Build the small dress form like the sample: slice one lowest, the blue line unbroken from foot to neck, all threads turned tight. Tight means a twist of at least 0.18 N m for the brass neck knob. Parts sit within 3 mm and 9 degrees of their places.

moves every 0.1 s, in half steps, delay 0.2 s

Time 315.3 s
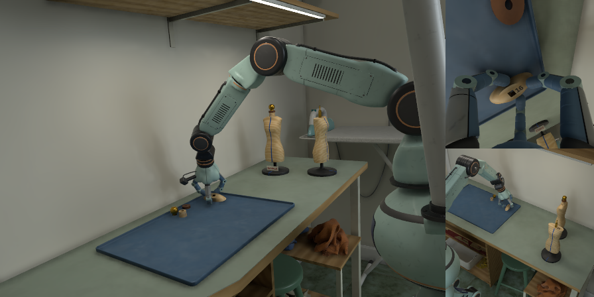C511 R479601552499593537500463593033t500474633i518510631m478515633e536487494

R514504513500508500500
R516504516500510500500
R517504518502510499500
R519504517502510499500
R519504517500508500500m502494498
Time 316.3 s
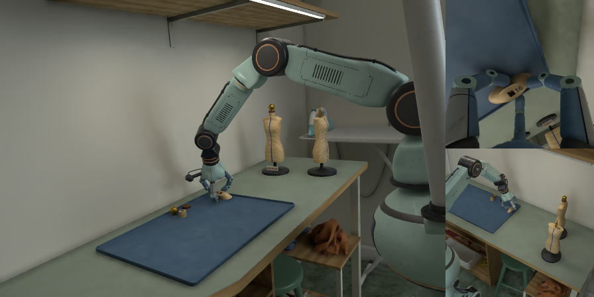C511 R486601558504593537512463592033t500473633i518510631m477514633e538487497

R506504506
hold
hold
hold
R502504503502496499500
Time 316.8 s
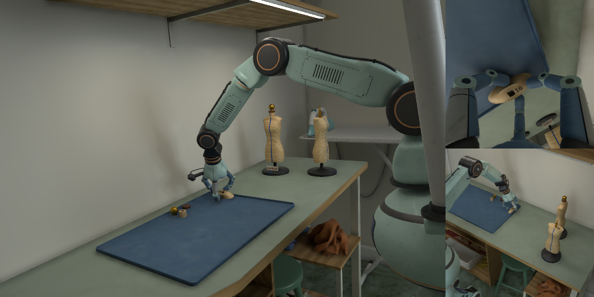C511 R487601560504593537511463592033t500473633i518510631m477513633e539487498

R504504507502494499500
R508504509500494500500
R510504513500492500500
R510504513
R508504509
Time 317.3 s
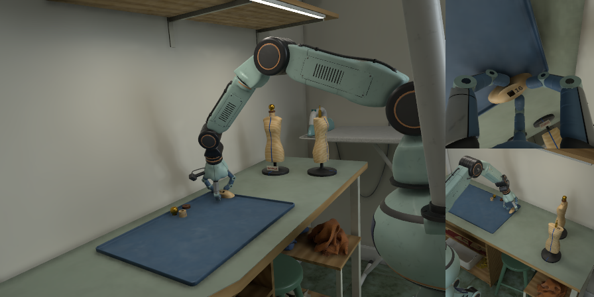C511 R488601561502593537508463593033t500473633i518510631m477513633e539487498

hold
hold
hold
Rt500502499m502498499
Rt500501500m501500500
Rt500498500i502501500m498501500
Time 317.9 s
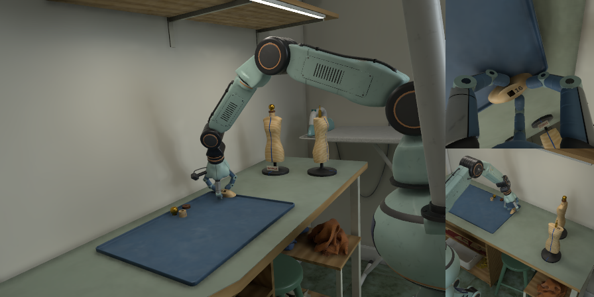C511 R489601562502593537506463593033t500473633i518510631m477513633e540487499

Rt500495500i504502500m496502500
Rt500491502i510506502m493504502
Rt500491502i509506503m495503501
R502504499t500491502i507505503
Rt500492502
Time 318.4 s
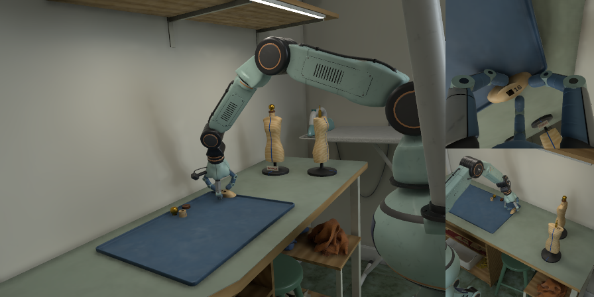C511 R489601563502593537506463593042t500471633i523513632m472516634e540487499

Rt500492502i502501501
R501504497
hold
Rt500494502
R499504498
Rt500496502
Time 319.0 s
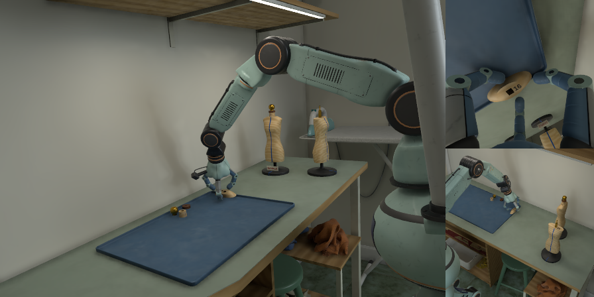C511 R489601563502593537506463593052t500465634i528517634m471517635e540486499

hold
R501504497499500505500
R502506499493498516500t500497502
R504508500488496523500
R504510500489496525500
R502510499489498525500t500497502
R502510499490498522500
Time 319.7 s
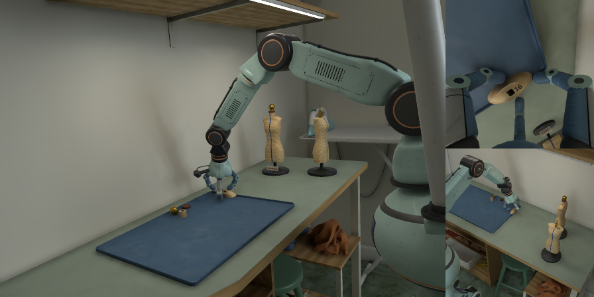C511 R489601563492594533508468594052t500466634i529517634m471517635e543484501

R502508499490498519500t500496502
R500508500493498516500
R501506502497500511500
R501506502499500505500t500496502
R498506501t500496501
